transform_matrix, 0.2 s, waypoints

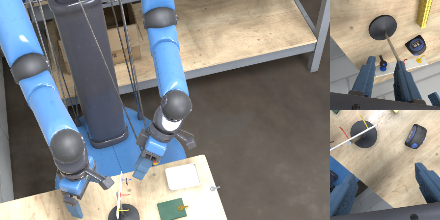R 594 -161 222, 0 0 -100, 78 -62 0, 94. L 544 -4 171, 15 -56 -81, 84 -35 40, 32. Camera 1313 -137 1433, -59 17 -79, 34 94 -6
right matrix: 0.620 0.785 0.002 0.594 0.785 -0.620 0.000 -0.161 0.002 0.002 -1.000 0.222; gripper: 0.094
left matrix: 0.515 0.844 0.151 0.544 0.746 -0.354 -0.565 -0.004 -0.423 0.403 -0.811 0.171; gripper: 0.032

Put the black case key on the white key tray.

right matrix: 0.620 0.785 0.003 0.594 0.785 -0.620 0.000 -0.161 0.002 0.002 -1.000 0.222
left matrix: 0.515 0.844 0.151 0.544 0.746 -0.354 -0.564 -0.009 -0.423 0.403 -0.812 0.167; gripper: 0.029
